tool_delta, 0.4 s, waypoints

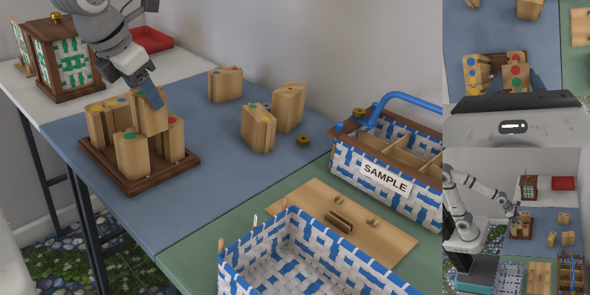R -130 343 658, 32 91 27, 65 0 -76, 52. Base. Camera 517, 1 57 82, 100 -2 0

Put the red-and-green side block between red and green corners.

R489500523500500500491
